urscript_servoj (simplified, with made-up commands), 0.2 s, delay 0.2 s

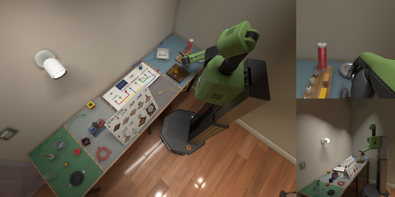R joints -39 50 121 -112 169, 175 -501 121, 21 -45 -87, -74 -65 16, 13, tips 17 27 106, 17 67 107, 7 44 74, -10 40 66. Torso joints 761. Base. Camera 319 525 1238, 9 -43 -90, -97 -23 1
servoj([-0.6883, 0.8673, 2.1161, -1.9529, 2.9476])
rq_move(219)
set_thumb([0.017, 0.027, 0.106])
set_index([0.017, 0.067, 0.107])
set_middle([0.007, 0.044, 0.074])
set_ring([-0.010, 0.040, 0.066])
set_torso([0.761])
set_base([0.000, 0.000, 0.0000])

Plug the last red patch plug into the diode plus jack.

servoj([-0.4718, 0.7840, 1.9882, -1.9591, 2.9440])
rq_move(218)
set_thumb([0.017, 0.027, 0.107])
set_ring([-0.010, 0.041, 0.066])
set_base([0.000, 0.000, -0.0001])
